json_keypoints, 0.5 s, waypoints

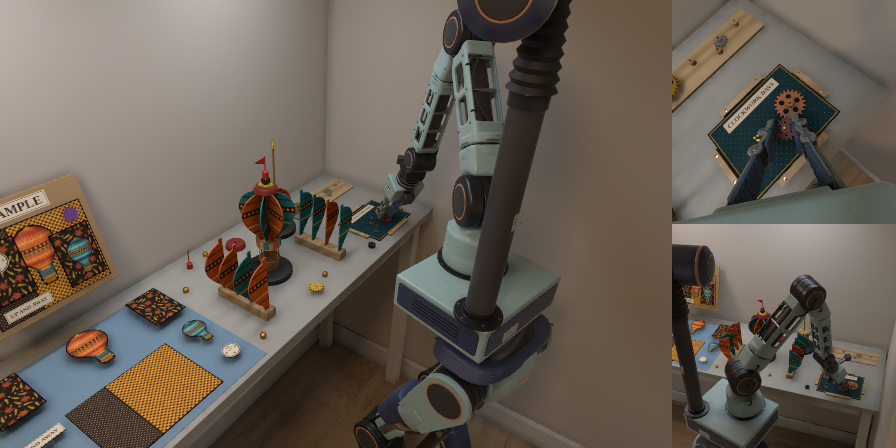R 472 -206 33, 50 -16 -85, -30 -95 0, 24. Base. Camera -421 797 794, 64 -57 -52, -65 -76 3
{"arm": {"points": [412.2, -187.2, 135.6, 478.9, -185.0, 33.4, 465.5, -227.3, 33.4]}, "base": [0.0, 0.0, 0.000]}

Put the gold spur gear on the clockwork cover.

{"arm": {"points": [419.8, -184.3, 163.9, 486.2, -177.6, 61.7, 475.6, -220.7, 61.6]}, "base": [0.1, -0.2, 0.000]}
